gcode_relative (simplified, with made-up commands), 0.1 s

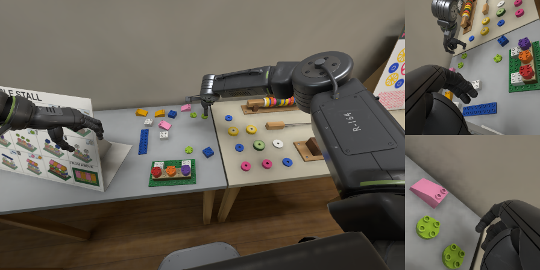R 664 -117 45, -1 0 -100, 99 -11 -1, 37, tips 13 5 95, 13 74 96, 5 37 63, -8 34 56, -18 33 50. L 424 238 202, 0 0 -100, -50 87 0, 54, tips 12 -6 104, 20 -73 105, 6 -73 105, -8 -34 55, -18 -33 50. Base. Head -10 50. Camera 130 -13 523, 63 -11 -77, -17 -98 0

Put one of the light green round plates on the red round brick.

T1 G91 G1 X-0.4 Y0.1 Z-0.8 A0.0 B0.0 C0.0 S37.0
T2 G91 G1 X0.0 Y0.0 Z0.0 A0.0 B0.0 C0.0 S54.2
